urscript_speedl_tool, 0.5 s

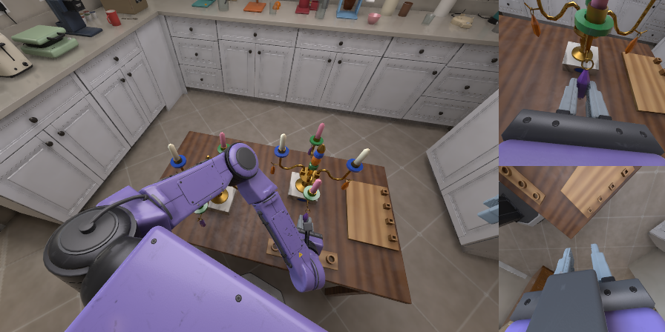R 541 402 166, 0 100 0, 77 0 64, 34. L 197 668 237, 24 49 84, 96 0 -27, 19. Base. Head 29 54. Camera 808, 0 81 58, 100 0 0

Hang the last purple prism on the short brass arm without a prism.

speedl(in_tool([0.000, 0.000, 0.000, 0.00, 0.00, 0.00]), a=5) # right
rq_move(164) # right
speedl(in_tool([-0.008, 0.002, 0.044, 0.00, 0.00, 0.00]), a=5) # left
rq_move(255) # left
set_base([0.000, 0.000, 0.000])
set_head([0.00, 0.00])
